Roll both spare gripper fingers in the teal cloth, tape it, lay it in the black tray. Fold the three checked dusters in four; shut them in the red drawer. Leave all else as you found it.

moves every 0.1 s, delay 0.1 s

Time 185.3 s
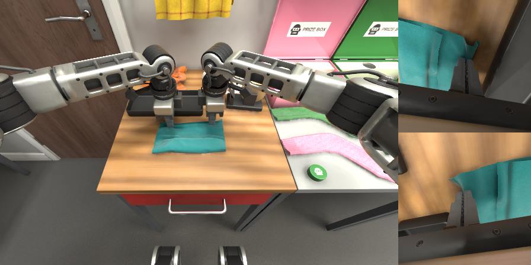C552 R509608347499600500501500400002e567550304 L476608344500600500499500600002e418547302 E500552

R501490497 L499491497
R501490496 L499491496
R501491495 L499492496
R501492495 L499493496
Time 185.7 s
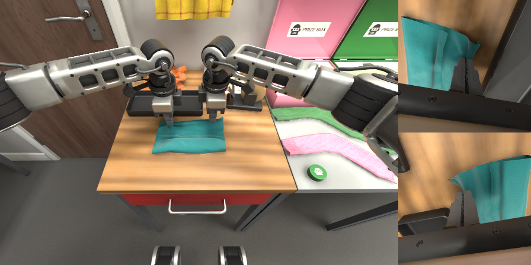C552 R510604345499600500501500400002e569549304 L476604343500600500499500600002e417545302 E500552

R501492495 L499493495
R501492494 L499493494
R501493493 L499493494
R501493492 L499494493
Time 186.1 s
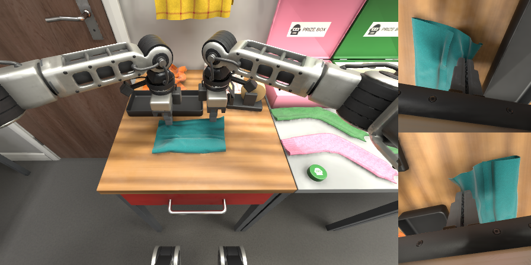C552 R510600343499600500501500400002e571547304 L476601340500600500499500600002e415544301 E500552

R501493492 L499494493
R501494491 L499495492
R501495491 L499495492
R501496491 L499496492
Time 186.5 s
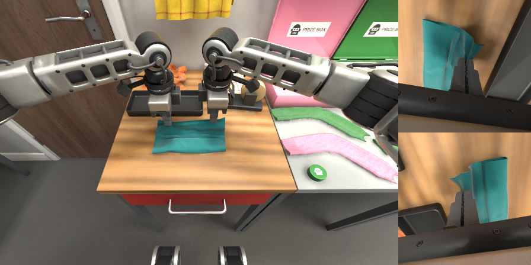C552 R510598339499600500501500400002e573547304 L476599337500600500499500600002e414543301 E500552

R501496490 L499497491
R501497489 L499498491
R501498489 L500499490
R501499489 L500499490
